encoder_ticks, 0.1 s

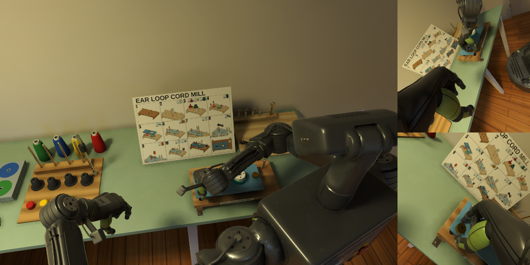R joints 72 -9 -91 96 37 -108 108, 387 134 859, 0 0 -100, 98 -19 0, 19, tips 15 23 124, 16 71 126, 6 43 72, -10 40 62, -22 39 56. L joints 76 99 -67 103 127 -80 -62, 332 432 996, -1 -1 -100, -40 92 0, 25, tips 15 -19 125, 15 -74 125, 7 -44 74, -10 -41 66, -21 -39 60. Torso joints 379. Base. Camera -144 405 1770, 63 -32 -71, -48 -88 -3
2865,1951,1018,3145,2473,819,3282,19,15,23,124,16,71,126,6,43,72,-10,40,62,-22,39,56,2908,3170,1282,3216,3489,1136,1343,25,15,-19,125,15,-74,125,7,-44,74,-10,-41,66,-21,-39,60,379,0,0,2048

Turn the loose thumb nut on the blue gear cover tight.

2884,1978,1006,3179,2481,873,3228,19,15,23,124,16,71,126,6,43,74,-10,40,63,-21,39,57,2907,3171,1280,3217,3489,1138,1342,25,15,-19,124,15,-74,125,7,-44,74,-10,-40,65,-22,-39,59,380,0,0,2048
